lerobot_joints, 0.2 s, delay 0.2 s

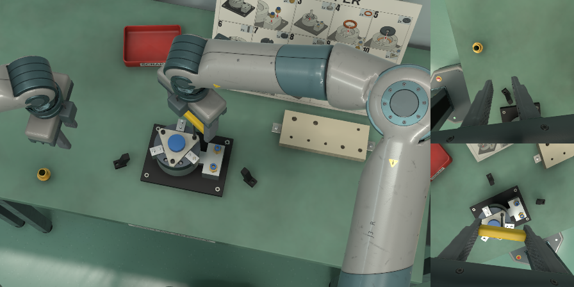R joints 118 8 -113 100 -64 69 119, 535 45 218, 0 0 -100, -61 -79 0, 79. L joints 107 59 -108 124 96 -83 -31, 494 304 159, 0 0 -100, 100 -8 0, 36. Torso joints 679. Base. Camera 119 -40 1328, 32 3 -95, 13 -99 1
{"right_j1.pos": 118.1, "right_j2.pos": 8.0, "right_j3.pos": -112.5, "right_j4.pos": 100.1, "right_j5.pos": -64.2, "right_j6.pos": 69.0, "right_j7.pos": 119.0, "right_grip.pos": 62, "left_j1.pos": 107.3, "left_j2.pos": 58.6, "left_j3.pos": -107.5, "left_j4.pos": 124.1, "left_j5.pos": 95.7, "left_j6.pos": -82.6, "left_j7.pos": -30.5, "left_grip.pos": 28, "t1.pos": 678.9, "forward.pos": 0.0, "left.pos": 0.0, "turn_left.pos": 0.0}

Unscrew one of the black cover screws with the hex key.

{"right_j1.pos": 122.0, "right_j2.pos": 5.8, "right_j3.pos": -118.7, "right_j4.pos": 100.2, "right_j5.pos": -59.7, "right_j6.pos": 63.1, "right_j7.pos": 152.8, "right_grip.pos": 54, "left_j1.pos": 107.3, "left_j2.pos": 58.5, "left_j3.pos": -107.5, "left_j4.pos": 124.0, "left_j5.pos": 95.7, "left_j6.pos": -82.6, "left_j7.pos": -30.5, "left_grip.pos": 28, "t1.pos": 678.8, "forward.pos": -0.1, "left.pos": 0.0, "turn_left.pos": 0.0}
